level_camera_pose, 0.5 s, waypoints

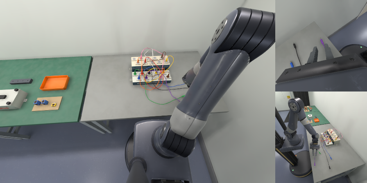R 435 623 304, 65 73 -19, -29 0 -96, 26. Base. Camera 740, 0 87 50, 100 0 0
R609656326565573481471500404026 B500500500

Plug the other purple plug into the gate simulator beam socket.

R618671321574566493490500401026
